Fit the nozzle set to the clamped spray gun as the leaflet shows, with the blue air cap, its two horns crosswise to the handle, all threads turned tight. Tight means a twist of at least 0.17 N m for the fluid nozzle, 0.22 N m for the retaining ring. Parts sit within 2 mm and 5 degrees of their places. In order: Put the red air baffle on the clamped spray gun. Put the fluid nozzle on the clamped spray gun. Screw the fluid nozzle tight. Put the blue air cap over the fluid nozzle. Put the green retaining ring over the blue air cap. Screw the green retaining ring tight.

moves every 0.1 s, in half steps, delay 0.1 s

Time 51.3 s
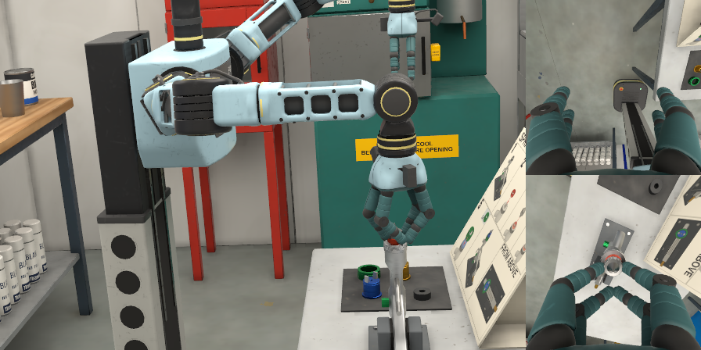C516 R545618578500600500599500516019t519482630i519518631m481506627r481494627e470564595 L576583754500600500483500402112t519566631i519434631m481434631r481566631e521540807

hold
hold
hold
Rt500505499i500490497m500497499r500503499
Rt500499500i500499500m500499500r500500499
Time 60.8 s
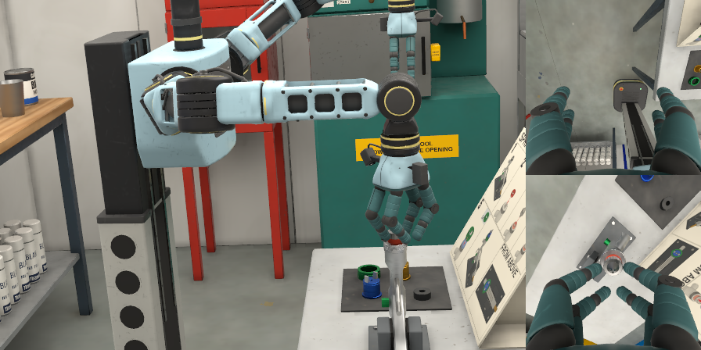C516 R548618579500600500584500555028t517478630i519522630m481513627r481487627e472563595 L576583754500600500483500402112t519566631i519434631m481434631r481566631e521540807

R496488503t501499501i500502501m500510503r500490503
R495476503m500507503r500493503
R495460503r500496502
R495448507t500495500i500505500m500506501r500493501
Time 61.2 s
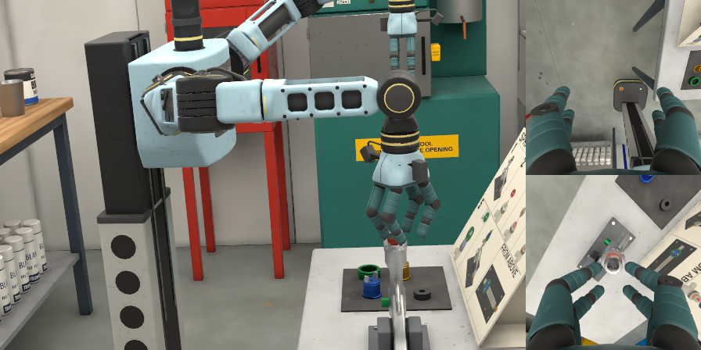C516 R547615579500600500584500555030t518477630i519523631m481523631r481478631e472562595 L576583754500600500483500402112t519566631i519434631m481434631r481566631e521540807

R496446523500494500500
R495450548500488502500m500505500
R491466589500474502500
R488486625500464500500t500499501
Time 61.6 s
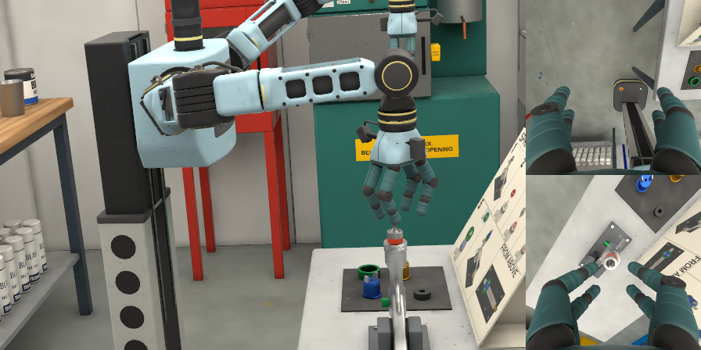C516 R547607585500600500580500559039t518472630i519528631m481528631r481472631e471560596 L576583754500600500483500402112t519566631i519434631m481434631r481566631e521540807

R487512647500456500500
R486536652500452500500e500500500
R486566644500450502500
R487590631502450502500
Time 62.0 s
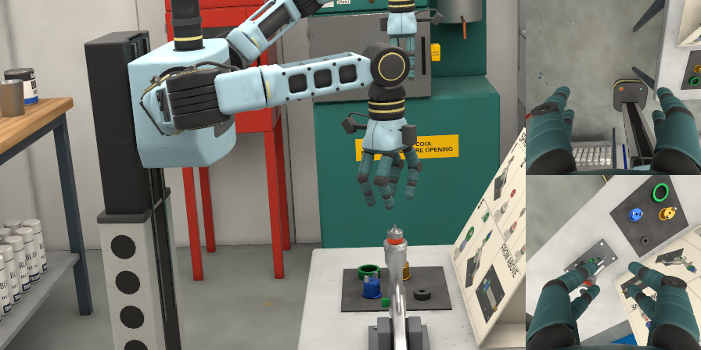C516 R545611608500600498563501578040t518472631i519528631m481528631r481472631e470561595 L575583754500600500483500402112t519566631i519434631m481434631r481566631e522540807

R488612615502450502500
R489628600504452501500
R491638586504450499500
R492640571504452499500
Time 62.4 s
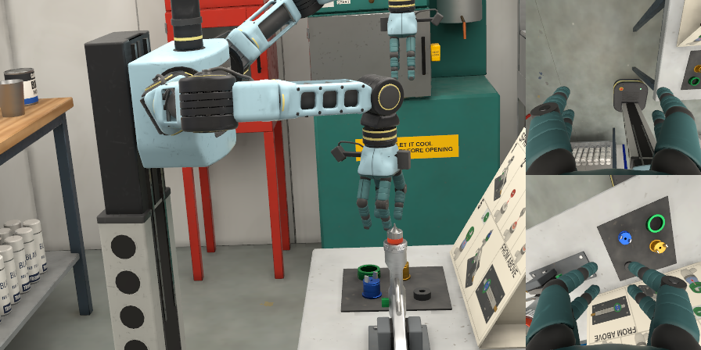C516 R544631625499600499540501592040t518472631i519528631m481528631r481472631e475564596 L576583754500600500483500402112t519566631i519434631m481434631r481566631e522540807

R494626550502460500500e539528513
R494602530502472500500e533524512
R495572515502484498500e520514508
R495550507502492498500
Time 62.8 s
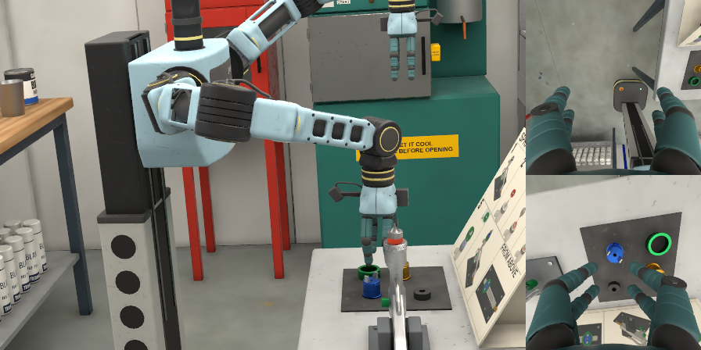C516 R544649632499600499522501597040t518472631i519528631m481528631r481472631e480568598 L576583754500600500483500402112t519566631i519434631m481434631r481566631e521540807

R496528503
hold
R498504500
R498502500
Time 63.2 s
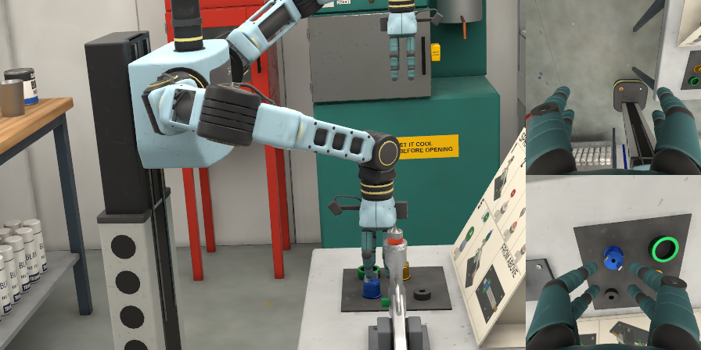C516 R544652632500600500521500598040t518472631i519528631m481528631r481472631e481569598 L576583754500600500483500402112t519566631i519434631m481434631r481566631e521540807

hold
hold
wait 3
R498500502500496500500
R501504504500490500500
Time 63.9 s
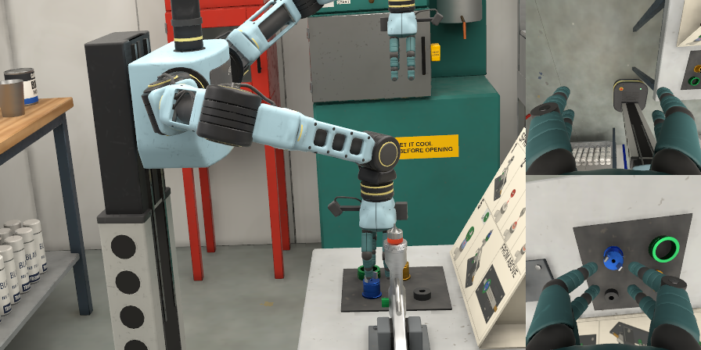C516 R544653632500600500520500598040t518472631i519528631m481528631r481472631e481569598 L576583754500600500483500402112t519566631i519434631m481434631r481566631e521540807

R501508504500486500500
R501512504500482500500
R498514502500486500500
R498514502
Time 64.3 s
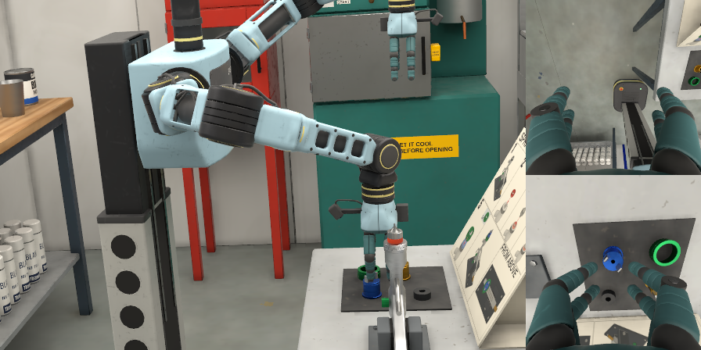C516 R544654632500600500512500599040t518472631i519528631m481528631r481472631e482570599 L576583754500600500483500402112t519566631i519434631m481434631r481566631e521540807

R498514500
R498514500
R498514500
R498512500
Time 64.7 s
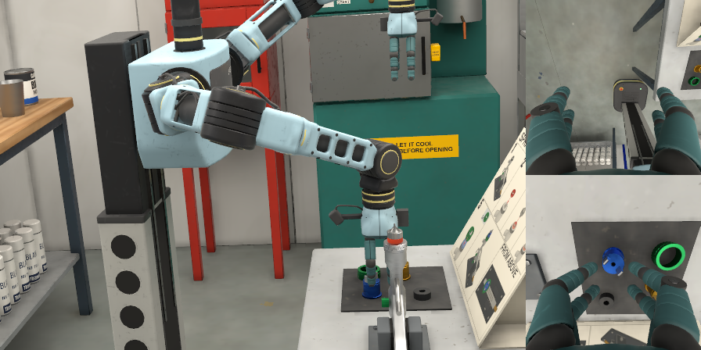C516 R544657632500600500511500599040t518472631i519528631m481528631r481472631e482571599 L576583754500600500483500402112t519566631i519434631m481434631r481566631e521540807

R498512500
R498512500
R498514500
R498514500
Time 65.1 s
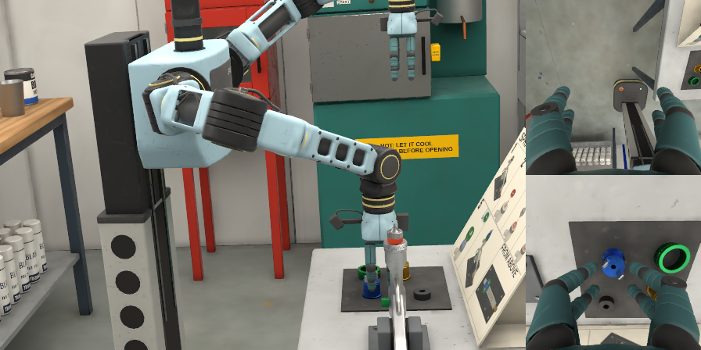C516 R544659632500600500511500599040t518472631i519528631m481528631r481472631e483571599 L576583754500600500483500402112t519566631i519434631m481434631r481566631e521540807

R498510500
R498506502
hold
hold
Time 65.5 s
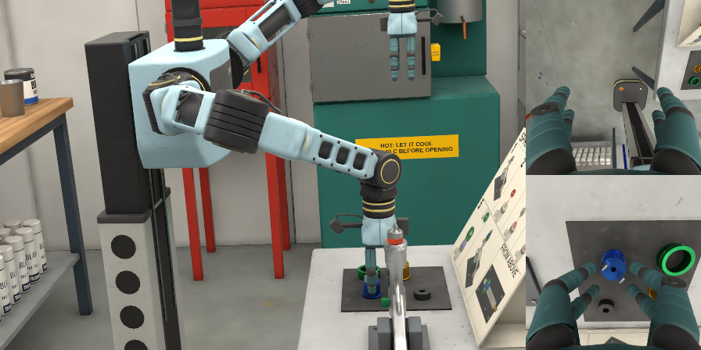C516 R544661632500600500511500599040t518472631i519528631m481528631r481472631e484572599 L576583754500600500483500402112t519566631i519434631m481434631r481566631e521540807

R498500500
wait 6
Rt500506500i500495500m500495500r500505500
hold
hold
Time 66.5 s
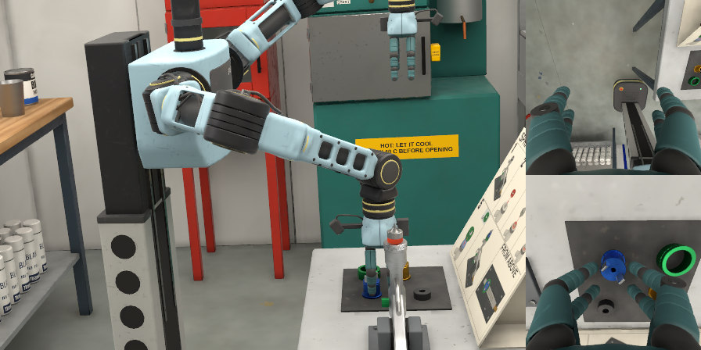C516 R544661632500600500511500599033t518476631i519525631m481526631r481475631e484572599 L576583754500600500483500402112t519566631i519434631m481434631r481566631e521540807

Rt500505499i500496500m500495500r500505500
Ri500496500m500495500r500505500
Rt500502500i500498500m500499500r500501500
Rt500505499i500493498m500495498r500505498
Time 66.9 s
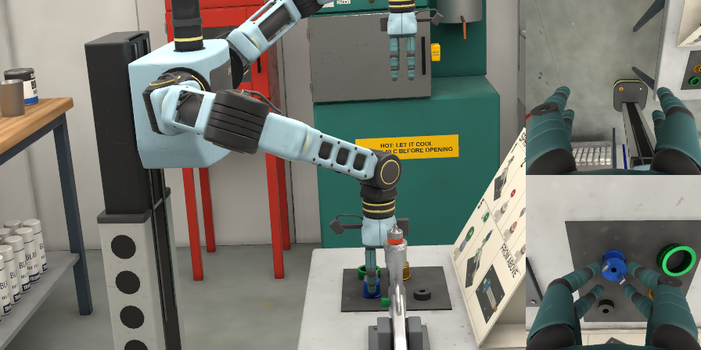C516 R544661632500600500511500599029t518478631i519523631m481521631r481479631e483572599 L576583754500600500483500402112t519566631i519434631m481434631r481566631e521540807

Rt500508498i500487496m500490497r500510497
R498498500t500510497i500485495m500488496r500512496
R498496500t500510497i500484496m500490497r500510497
R498490500t500511497i500484495
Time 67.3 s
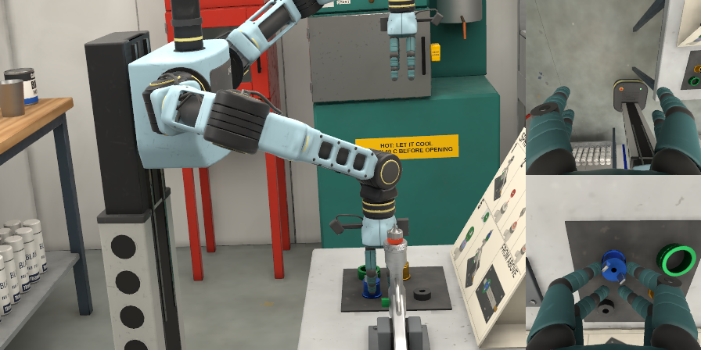C516 R544661632500600500511500599027t518479631i519522631m481510627r481490627e483572599 L576583754500600500483500402112t519566631i519434631m481434631r481566631e521540807

R498482500t500510497i500485496
R498468500t500509497i500486496m500500501r500500501
R498442500t500508498i500488497m500502501r500498501
R498414498t500507498i500489497m500504501r500496501
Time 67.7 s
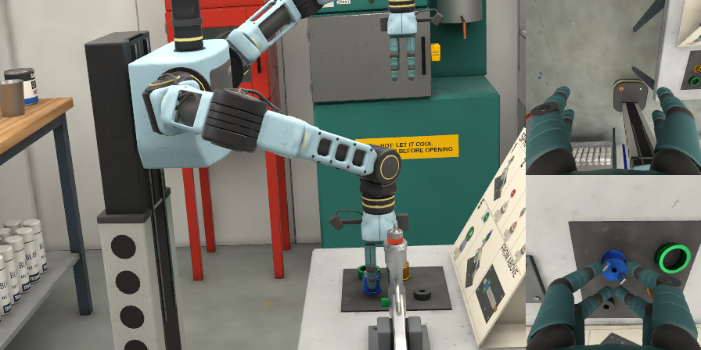C516 R544655632500600500511500599027t518480631i519523631m481510628r481491628e482571599 L576583754500600500483500402112t519566631i519434631m481434631r481566631e521540807

R499378494500504500500t500506498i500490497m500504501r500496501
R501354484500512500500t500505499i500491498m500505502r500496502e470454492
R503344463500526500500m500503501r500497501
R505348436500536502500t500507498i500489496m500500501r500499500
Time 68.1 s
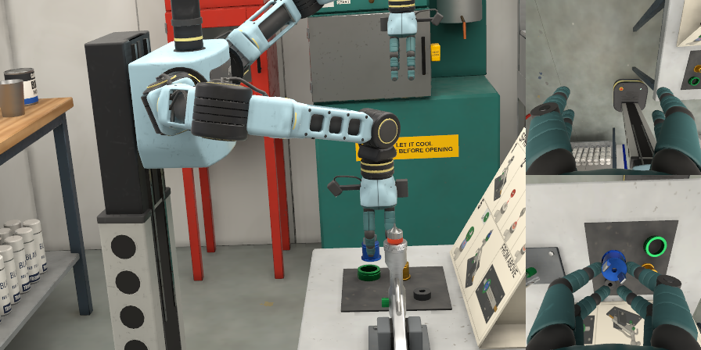C516 R545635630501600500516500599027t518479631i519523631m481514629r481487629e476565597 L576583754500600500483500402112t519566631i519434631m481434631r481566631e521540807

R510366406498544502500m500499499r500501499
R513380383498548502500i500489497
R516394366498550502500i500490497
R516402358500550500500i500489497m500499500r500501500
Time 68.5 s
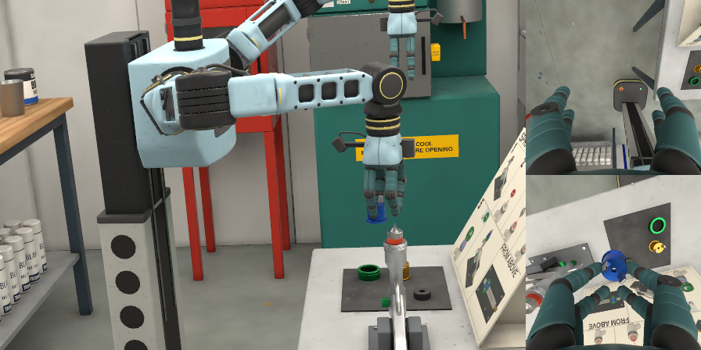C516 R547615613500600500540500591027t518480631i519523631m481513628r481487628e472561596 L576583754500600500483500402112t519566631i519434631m481434631r481566631e522540807

R516406354500550500500t500508498i500487496m500498500r500502500
R514412356498550500500i500486496
R515432362498550500500i500487496
R514458375496548501500t500507498i500488497e544478524
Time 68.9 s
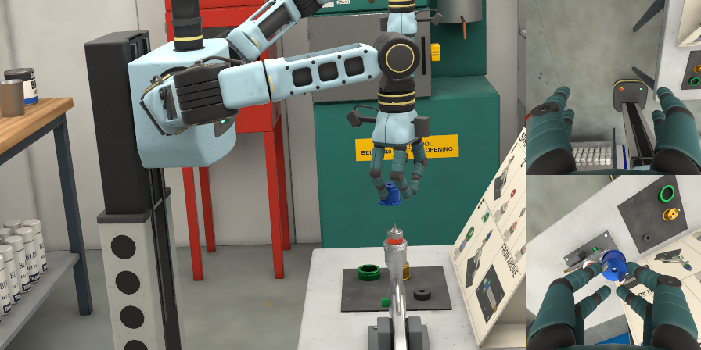C516 R550600587500600501566499575027t518480631i519522631m481511628r481489628e474558597 L575583754500600500483500402112t519566631i519434631m481434631r481566631e521540807

R509496402496538501500i500489497m500501500r500499500
R505520434496528499500t500506499i500490498m500503501r500498501
R502532461496516499500t500505499i500491498r500497501
R500528480498510498500m500503501r500497501
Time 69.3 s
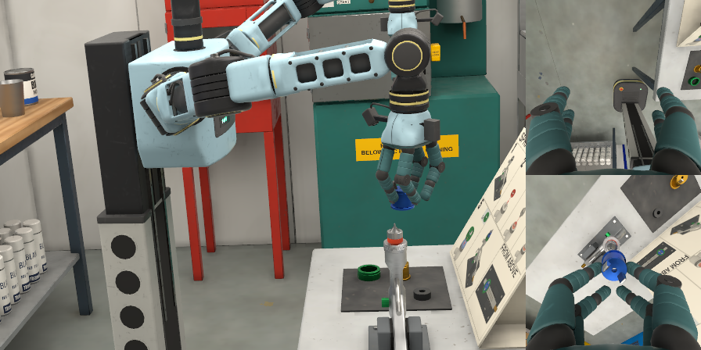C516 R551603576500600500577500564027t518479631i519523631m481513629r481487629e478558599 L576583754500600500483500402112t519566631i519434631m481434631r481566631e521540807

R498518492
R498508498t500504499i500492498m500502501r500497501
Rm500502501
hold
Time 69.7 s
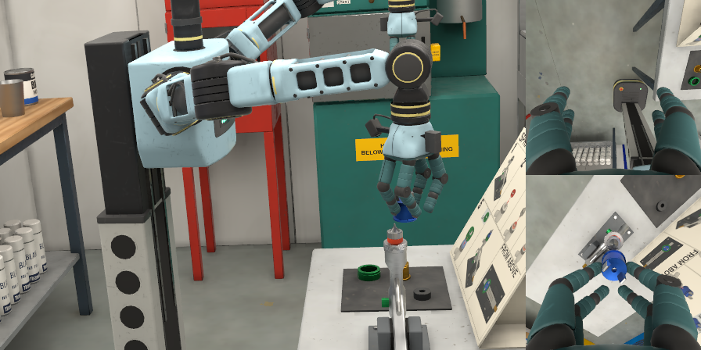C516 R551605575500600500578500563027t518479631i519523631m481515630r481485630e478559599 L576583754500600500483500402112t519566631i519434631m481434631r481566631e521540807

Rr500499500
Rm500501500
R498498502
hold
Rt500505499m500499500r500501500
Ri500490497m500498499r500502499
Rt500506498
Ri500491497
hold
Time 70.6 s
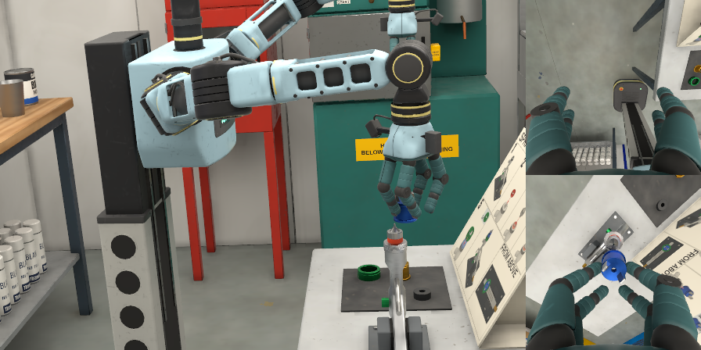C516 R551605575500600500578500563027t518479631i519522631m481515629r481486629e478559599 L576583754500600500483500402112t519566631i519434631m481434631r481566631e521540807

hold
Ri500488497m500498500r500502500
Rt500507498i500487496m500497499r500503499
R497498505m500497499r500503499
hold
Ri500488497
Ri500489497m500501500r500499500
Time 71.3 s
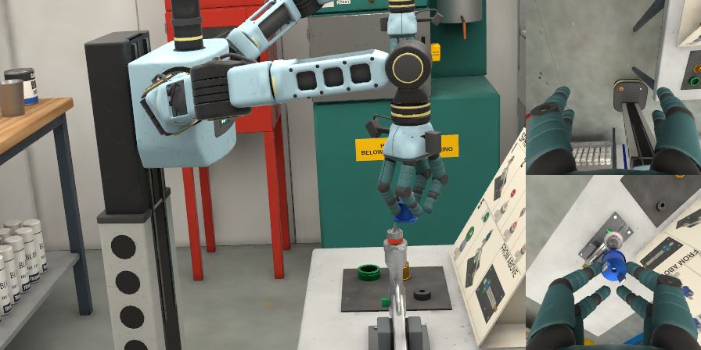C516 R551605575500600500578500563027t518479631i519522631m481511628r481489628e478559599 L576583754500600500483500402112t519566631i519434631m481434631r481566631e521540807

hold
Rt500506499
Rr500499501
R496500503
R493502505500502500500
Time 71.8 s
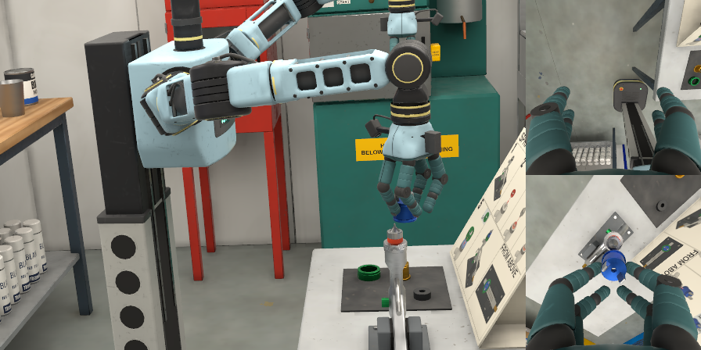C516 R551605575500600500578500563027t518479632i519522631m481513628r481487629e478559599 L576583754500600500483500402112t519566631i519434631m481434631r481566631e521540807

R491504508502504500500i500491497m500501500r500499500
R490504510t500505498i500492498m500502501r500498500
R490506512502504502500m500503501
R488506513502504502500i500493498m500503501r500498501
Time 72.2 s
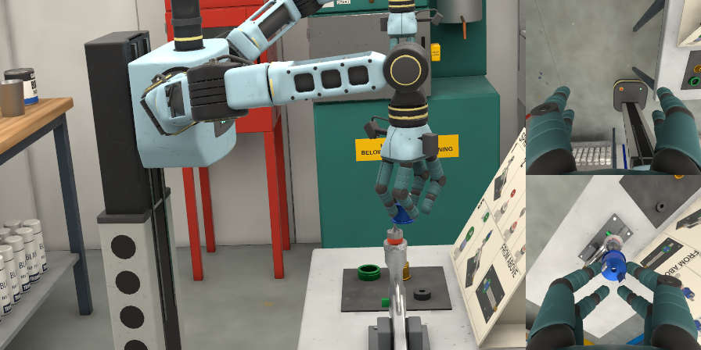C516 R550606576500600501579499561027t518479631i519522631m481514629r481486629e477559598 L576583754500600500483500402112t519566631i519434631m481434631r481566631e521540807

R488508513502504502500i500491497m500501500r500500501
R488506511502504500500t500508498i500487496m500496499r500504499
R490506510t500509498i500485495m500493498r500507498
R490506510i500485495
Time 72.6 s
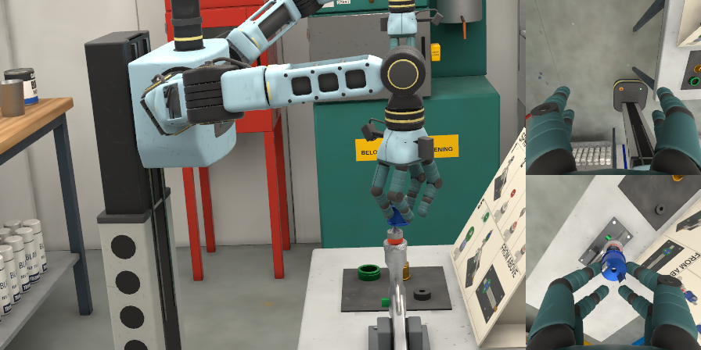C516 R549607578500600502580499559027t518479631i519522631m481512629r481488629e475560597 L576583754500600500483500402112t519566631i519434631m481434631r481566631e521540807

R490506510i500486496m500497499r500503499
R492508510t500508498i500488496m500501500r500499500
R494508509t500506498i500490497m500504501r500496501
R495510507t500505499i500492498m500506502r500494502
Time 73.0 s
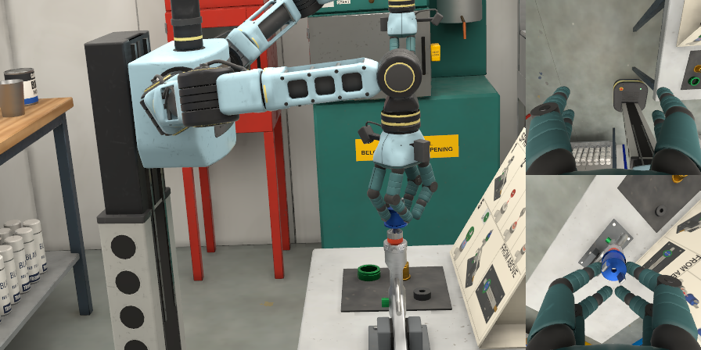C516 R547609579500600502581499559027t518479631i519522631m481511628r481489628e473561596 L576583754500600500483500402112t519566631i519434631m481434631r481566631e521540807

R497512505t500504499i500493499m500506502r500494502
R496512503i500493498m500504501r500496501
R496512503t500505499i500492498m500501500r500499500
R496512503i500491498
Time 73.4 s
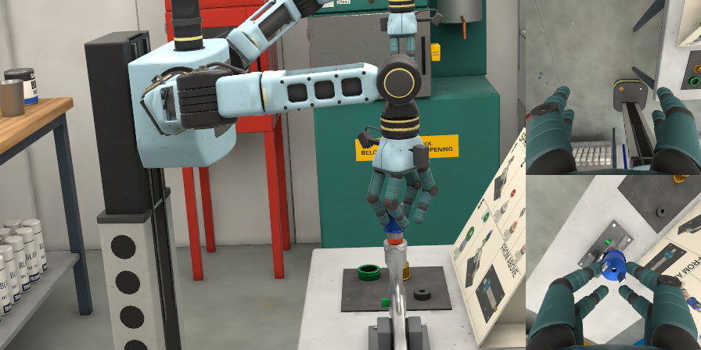C516 R547611579500600502581499559027t518479631i519523631m481516629r481485630e473561596 L576583754500600500483500402112t519566631i519434631m481434631r481566631e521540807

R498512502t500506498i500489497m500498499r500502499
R498512500t500507498m500497499r500503499
R498512500r500502499
R498512502
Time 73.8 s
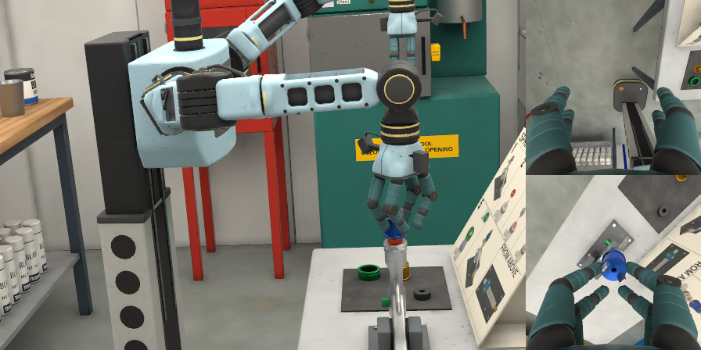C516 R547613579500600502581499559027t518479631i519522631m481513629r481487629e473562596 L576583754500600500483500402112t519566631i519434631m481434631r481566631e521540807

R498512502r500501500
R498512502
R496510503
Rt500506498i500490497m500501500r500499500
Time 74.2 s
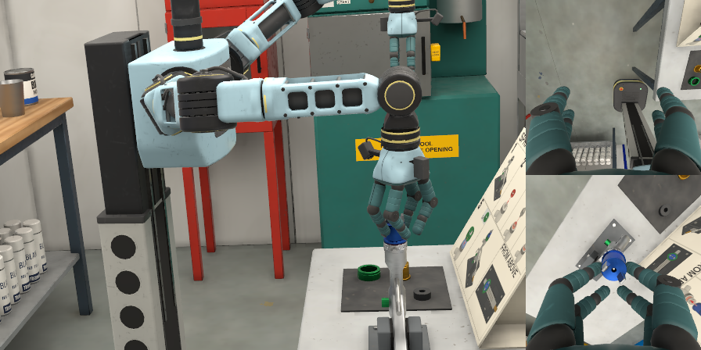C516 R547616579500600502581499559027t518479631i519522631m481513628r481488629e472563596 L576583754500600500483500402112t519566631i519434631m481434631r481566631e521540807

hold
Rt500505499i500491498m500502501
Ri500490497m500500501
Rt500507498i500487496m500498499r500502499
Rt500505498i500491497m500498499
Rt500502500i500497500m500500499r500501500
Rt500499500i500502500m500503500r500498500
Rt500496500i500504500m500505501r500495501
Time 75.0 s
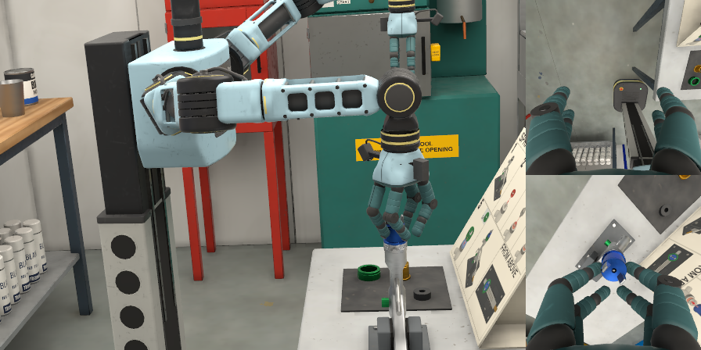C516 R547616579500600502581499559029t518478631i519523631m481513628r481488628e472563596 L576583754500600500483500402112t519566631i519434631m481434631r481566631e521540807

Rt500494500i500506500m500508501r500491501
Rt500493500i500507500m500511502r500488502
Rt500496500i500503500m500510502r500489502
Rm500508502
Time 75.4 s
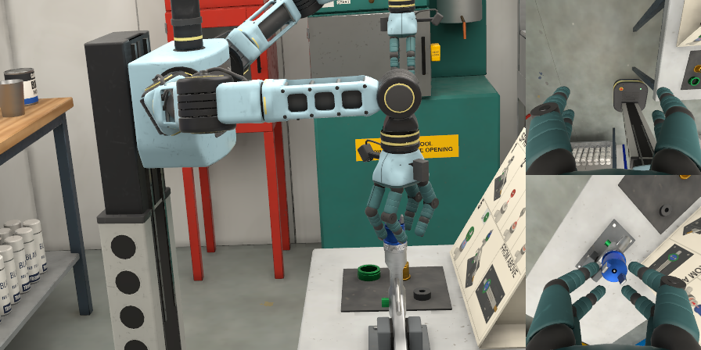C516 R547616579500600502581499559041t518472631i519529631m481523630r481477630e472563595 L576583754500600500483500402112t519566631i519434631m481434631r481566631e521540807

R498496502i500499500r500495501
R498486502498500500500
R498472502m500502500
R498452502
